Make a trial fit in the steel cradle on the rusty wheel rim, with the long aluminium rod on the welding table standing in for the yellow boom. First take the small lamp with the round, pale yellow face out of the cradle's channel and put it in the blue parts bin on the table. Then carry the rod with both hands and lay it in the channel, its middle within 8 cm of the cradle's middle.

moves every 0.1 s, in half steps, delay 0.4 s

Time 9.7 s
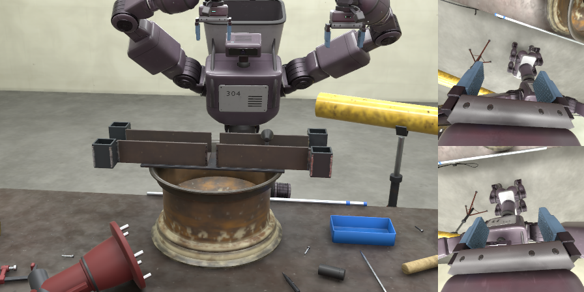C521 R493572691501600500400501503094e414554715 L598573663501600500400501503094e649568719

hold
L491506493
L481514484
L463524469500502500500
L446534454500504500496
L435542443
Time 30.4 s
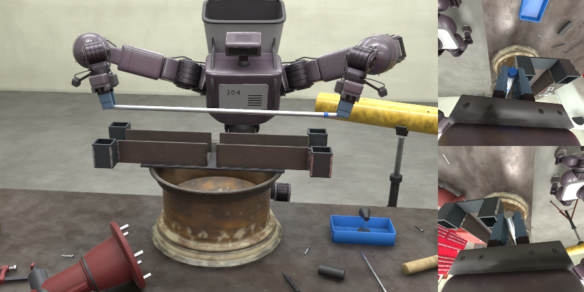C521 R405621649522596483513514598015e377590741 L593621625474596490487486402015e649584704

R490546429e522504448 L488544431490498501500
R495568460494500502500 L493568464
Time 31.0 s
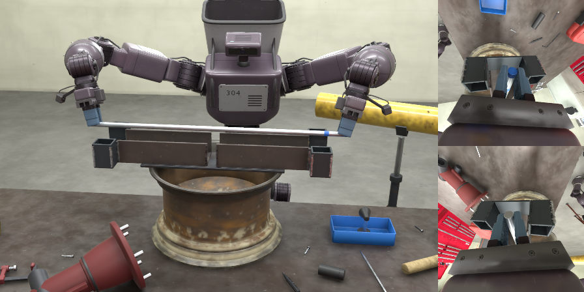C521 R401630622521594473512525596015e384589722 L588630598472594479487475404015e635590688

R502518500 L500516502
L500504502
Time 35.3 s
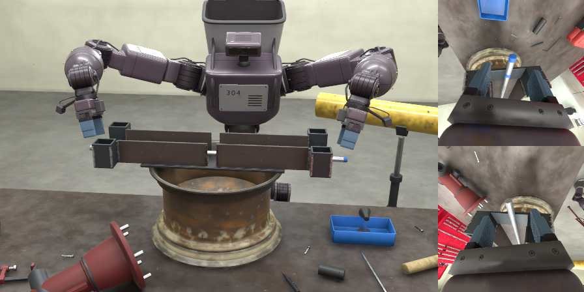C521 R399631626520594471512527596068e381590728 L591631602472594478488474404070e641590693

R498484520 L506484520e509488517
R499492510 L503492510
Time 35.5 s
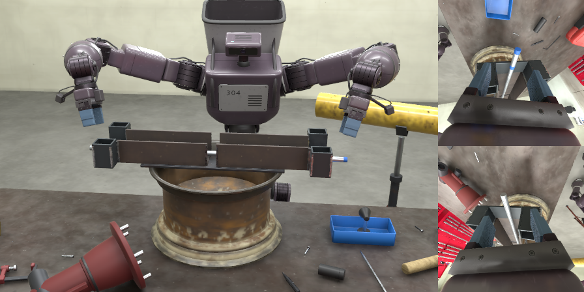C521 R398624633520594471512527596068e379590734 L593624609473594478488474404070e645587698

hold
hold
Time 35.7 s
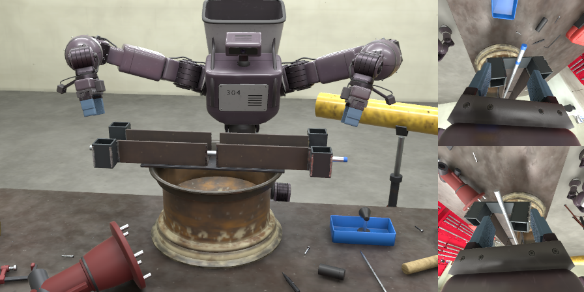C521 R398620639521594472512526596068e378590738 L595620614473593478488474404070e647586701

hold
hold
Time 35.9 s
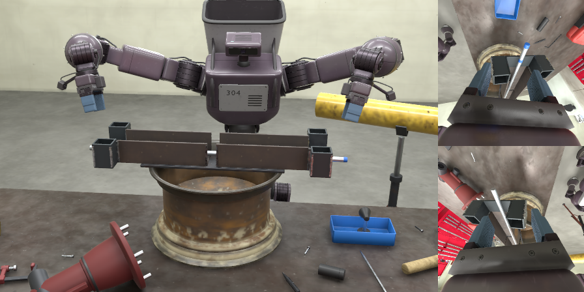C521 R398619641521594472512526596071e377590739 L596619616472594478488474404070e648585703

hold
hold
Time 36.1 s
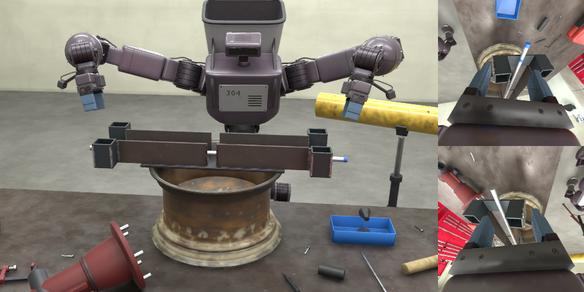C521 R398619641521594472512526596071e377590739 L596618616472594478488474404070e648585703

hold
hold
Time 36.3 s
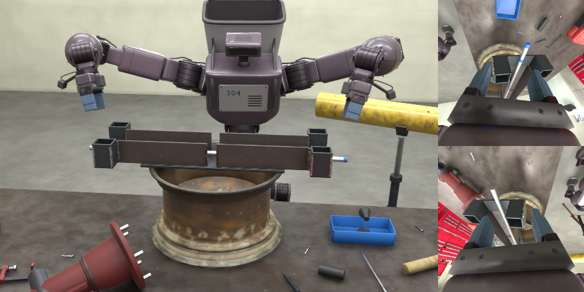C521 R398619641521594472512526596071e377590739 L596619616472594478488474404070e648585703

hold
hold
